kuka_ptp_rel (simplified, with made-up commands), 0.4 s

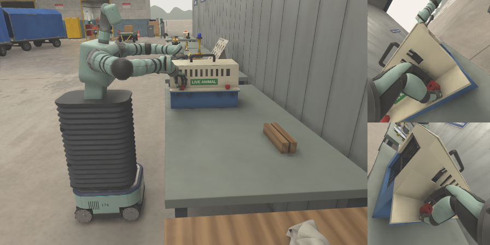R joints 68 80 -55 120 90 -43 24, 518 -164 145, 16 17 -97, 64 73 24, 25, tips 10 22 104, 18 58 105, 3 61 105. L joints 71 71 -54 97 139 -61 -34, 539 169 146, 5 -23 -97, -19 95 -24, 24, tips 18 -18 105, 18 -55 106, 3 -53 105. Torso joints 177. Base. Camera 460 -1630 507, 4 93 -37, 100 -5 -2

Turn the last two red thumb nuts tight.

R: PTP_REL {A1 0.01, A2 -0.05, A3 0.01, A4 -0.05, A5 0.02, A6 -0.04, A7 -0.01}
R: GRIP(30.5)
R: SET_thumb({thumb_x -0.1, thumb_y -5.6, thumb_z 0.2})
R: SET_index({index_x 0.3, index_y 2.9, index_z 0.1})
R: SET_middle({middle_x -0.1, middle_y 3.0, middle_z 0.2})
L: PTP_REL {A1 0.00, A2 -0.03, A3 0.00, A4 -0.07, A5 0.03, A6 -0.04, A7 -0.03}
L: GRIP(36.4)
L: SET_thumb({thumb_x -3.1, thumb_y 5.1, thumb_z 0.1})
L: SET_index({index_x 0.0, index_y -5.8, index_z 0.1})
L: SET_middle({middle_x -0.3, middle_y -9.6, middle_z 1.2})
